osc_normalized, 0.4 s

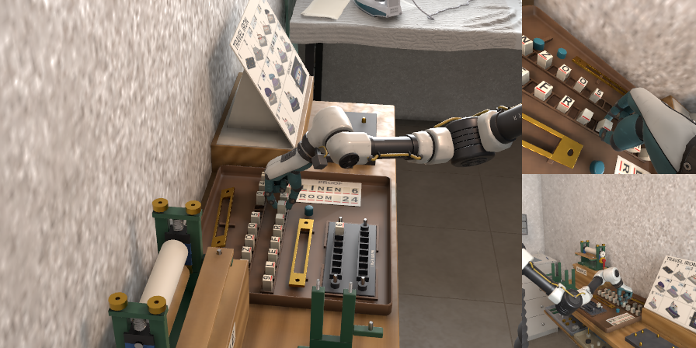R 493 -544 904, 0 0 -100, 85 -52 0, 4, tips 15 33 124, 16 61 125, 7 44 67, -9 40 59, -21 39 54. Base. Camera 1086 721 1874, -33 -77 -54, -92 40 -1

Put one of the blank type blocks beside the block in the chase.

[-0.069, 0.162, 0.224, 0.000, 0.000, 0.000, 1.00, 0.000, 0.000, 0.000, 0.000, 0.000, 0.000, 0.000, 0.000, -0.011, -0.006, 0.005, -0.005, -0.002, 0.006, -0.008, 0.000, 0.000, 0.000]
